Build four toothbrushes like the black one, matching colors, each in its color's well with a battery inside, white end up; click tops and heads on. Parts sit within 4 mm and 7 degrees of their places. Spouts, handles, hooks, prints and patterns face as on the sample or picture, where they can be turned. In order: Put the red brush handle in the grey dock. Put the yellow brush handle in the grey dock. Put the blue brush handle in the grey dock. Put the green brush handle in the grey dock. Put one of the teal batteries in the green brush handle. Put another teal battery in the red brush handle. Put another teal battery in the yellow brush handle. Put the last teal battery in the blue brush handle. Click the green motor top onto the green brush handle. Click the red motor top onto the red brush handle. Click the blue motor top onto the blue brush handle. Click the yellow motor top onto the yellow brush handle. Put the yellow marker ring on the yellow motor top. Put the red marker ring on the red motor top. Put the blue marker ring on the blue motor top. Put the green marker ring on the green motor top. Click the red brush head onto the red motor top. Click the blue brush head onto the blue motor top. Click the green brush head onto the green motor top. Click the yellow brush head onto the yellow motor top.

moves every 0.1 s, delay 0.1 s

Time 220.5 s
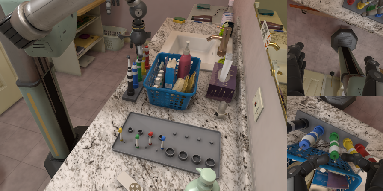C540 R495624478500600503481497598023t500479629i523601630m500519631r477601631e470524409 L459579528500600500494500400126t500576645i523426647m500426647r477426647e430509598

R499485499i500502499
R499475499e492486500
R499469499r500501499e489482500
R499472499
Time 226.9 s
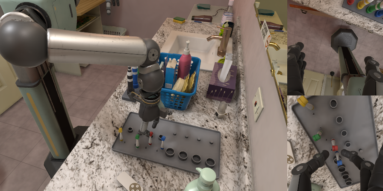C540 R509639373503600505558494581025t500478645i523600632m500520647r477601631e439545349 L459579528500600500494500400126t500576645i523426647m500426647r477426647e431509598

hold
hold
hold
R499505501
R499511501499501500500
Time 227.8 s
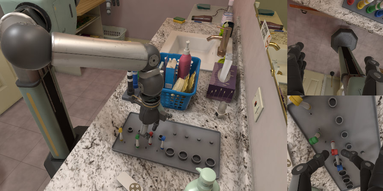C540 R509644373504600505559494581024t500478645i523601631m500520647r477601631e440547349 L459579528500600500494500400126t500576645i523426647m500426647r477426647e431509598

Rt500505500m500495500
R499499501t500505500m500495500
Rt500505500m500495500
Rt500505500m500495500
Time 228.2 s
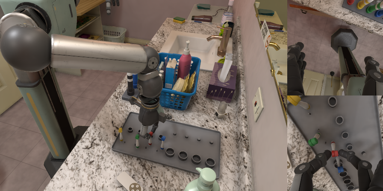C540 R509645373504600505559494580013t500483645i523602629m500514647r477600631e440547349 L459579528500600500494500400126t500576645i523426647m500426647r477426647e430509598

Rt500506498i500499501m500490496r500502498
R499498500t500517492i500495504m500473485r500499500
R499491500t500527484i500494505m500460471r500496503
R499481501500499500500t500529482i500494505m500458469r500495504
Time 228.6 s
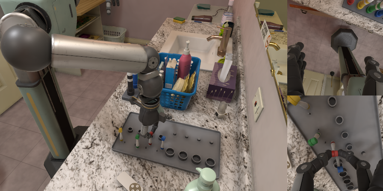C540 R509645373504600505559494580008t500486645i523601630m500512647r477599632e440547349 L459579528500600500494500400126t500576645i523426647m500426647r477426647e431509598

R499467501500496500500t500529482i500494505m500457469r500495503
R499454501499493500500t500528483i500494505r500497502
R499443502499490500500i500493505r500498501
R500438504499486500500i500493504e498470511
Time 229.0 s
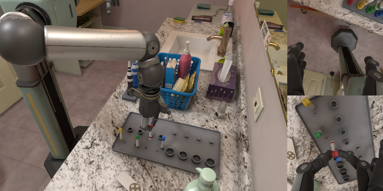C540 R509632373504600504555494584007t500487644i523594636m500512646r477589640e437543349 L459579528500600500494500400126t500576645i523426647m500426647r477426647e430509598

R499443511499484501500e501465516
R499450520499484501500i500495503r500503498e503463520
R498463534500484501500i500493504e505467522
R498474546500482500500e509474523
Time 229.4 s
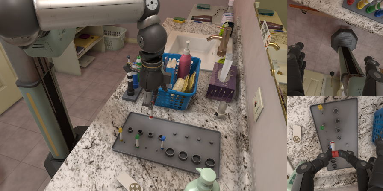C540 R509608378503600504535495594007t500487644i523587641m500512646r477585643e436529354 L459579528500600500494500400126t500576645i523426647m500426647r477426647e431509598

R497484556499479500500
R497490561499477500500
R497493564500476501500
R497493563500475501500e520486531
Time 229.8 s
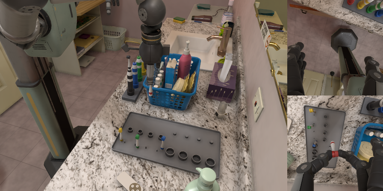C540 R508600401501600503504497600007t500487644i523581644m500512646r477585642e441520364 L459579528500600500494500400126t500576645i523426647m500426647r477426647e430509598

R496493564500474500500e520485535
R496492563501475500500e519487537
R496492564501474500500
R498492563501474500500
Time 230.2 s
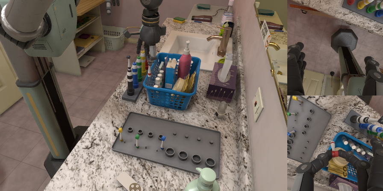C540 R507597428499600503467497594007t500487644i523581644m500512646r477585642e450514379 L459579528500600500494500400126t500576645i523426647m500426647r477426647e431509598

R498493563501475501500
R497493562501476501500e514492549
R497493563501477500500e510492551
R497492563501478500500e508494553
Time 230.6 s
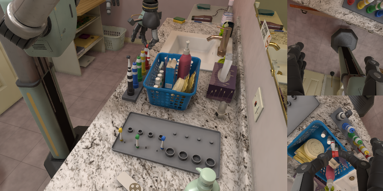C540 R506595456497600502434496575007t500487644i523581644m500512646r477585642e457510399 L460579528500600500494500400126t500576645i523426647m500426647r477426647e430509598

R497492562501479500500e506497554
R497493562501480500500e503499557
R497495561501483500500e500503558
R497498559501485500500e497506557
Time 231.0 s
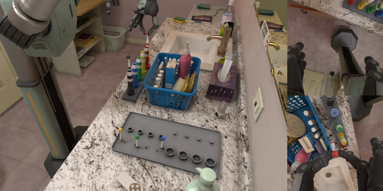C540 R505592484495600502414495551007t500487644i523581644m500512646r477585642e460508423 L459579528500600500494500400126t500576645i523426647m500426647r477426647e430509598

R497506549501488500500e500512546
R498513536501491500500e504516533
R498518520501495500500
R499517508
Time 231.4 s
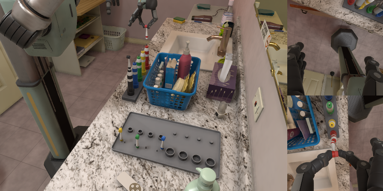C540 R504595506494600501406494534007t500487644i523581644m500512646r477586642e459512444 L459579529500600500494500400126t500576645i523426647m500426647r477426647e431509598

R499510501
hold
hold
hold
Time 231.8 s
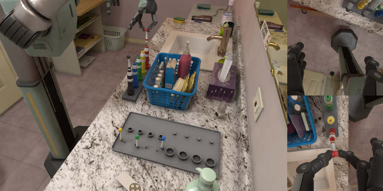C540 R504600508494600502406494532007t500487644i523581644m500512646r477586642e461515445 L460579528500600500494500400126t500576645i523426647m500426647r477426647e431509598

hold
hold
R499499497
R499500496
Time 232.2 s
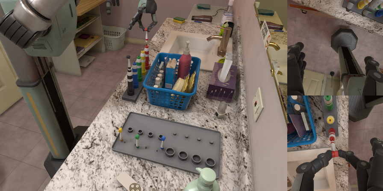C540 R504599509494600502406494532007t500487644i523581644m500512646r477586642e461515445 L459579528500600500494500400126t500576645i523426647m500426647r477426647e431509598

hold
hold
hold
R499501499501500501500
R499504499502500502500
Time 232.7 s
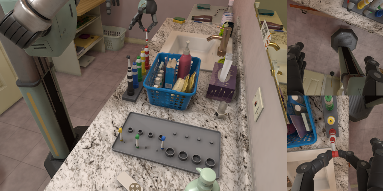C540 R504600508494600502406494532007t500487644i523581644m500512646r477586642e462515444 L459579528500600500494500400126t500576645i523426647m500426647r477426647e431509598

R499505499501500502500
R499505499
R500506499500500502500
R501508499501500503500
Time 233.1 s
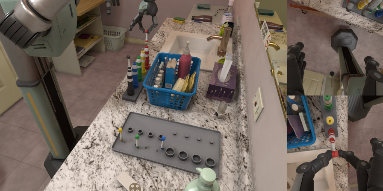C540 R505602508492600503406491532007t500487644i523581644m500512646r477586642e463516444 L460579528500600500494500400126t500576645i523426647m500426647r477426647e431509598

R501509498501500503500
R500510498501500503500
R500509498
R500508498
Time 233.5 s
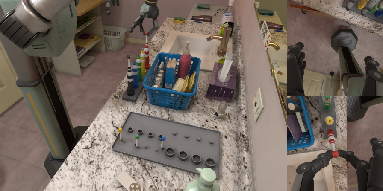C540 R505605508487599505406487532006t500488643i523581644m500512646r477586642e465519445 L459579528500600500494500400126t500576645i523426647m500426647r477426647e431509598

R499510498t500526485i500499500
R498511499
R498512499t500527484i500499500
R499513498i500498501
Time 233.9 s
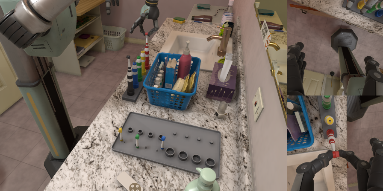C540 R505606508487599505406486532006t500489643i523579645m500513646r477586642e465520444 L459579528501600500494500400126t500576645i523426647m500426647r477426647e431509598

hold
hold
R498506499
R498502499
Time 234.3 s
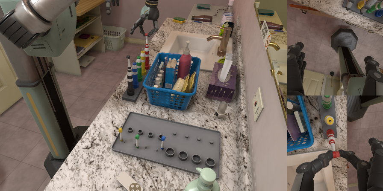C540 R506607508487599505406486532006t500489642i523578645m500513646r477586642e466521444 L459579528500600500494500400126t500576645i523426647m500426647r477426647e431509598

R499500498
R499498498
R498496498
R498495499
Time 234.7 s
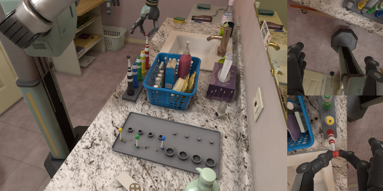C540 R506606508487599505406486532006t500489643i523578645m500513646r477586642e465520445 L460579528500600500494500400126t500576645i523426647m500426647r477426647e431509598

R498496499500500500500
hold
hold
hold
R499501499t500515493m500475488r500501499
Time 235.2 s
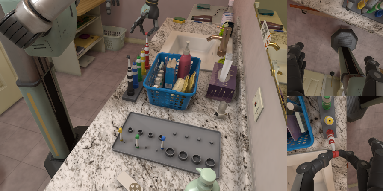C540 R505605508487599504406486532006t500488643i523578645m500513646r477586642e465520445 L459579528500600500494500400126t500576645i523426647m500426647r477426647e431509598

R498502499t500501500m500499500r500501500
Rt500499500m500501500
Rr500501499
Rt500499499m500499499
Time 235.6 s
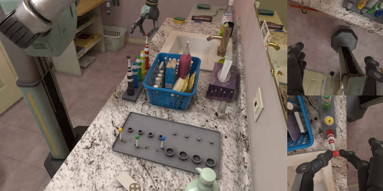C540 R505606508487599504406486532011t500487644i523578645m500515647r477586642e465520445 L459579528500600500494500400126t500576645i523426647m500426647r477426647e431509598

Ri500502499m500500499
Rt500495500i500503499m500504500
Rt500492501i500514493m500506500r500509494
Ri500514492r500513491
R499497498t500496501i500512492m500502500
